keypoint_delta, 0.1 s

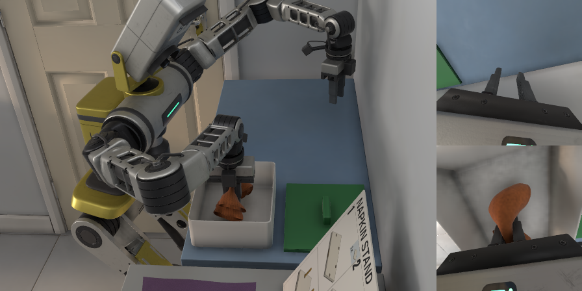R -34 888 1060, 0 100 0, 99 0 -13, 13. L 266 794 1372, 0 100 0, 56 0 83, 34. Base. Camera 936, -4 56 83, 100 8 0

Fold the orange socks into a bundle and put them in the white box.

R500522500506500499494500501 L500500500 B500500500
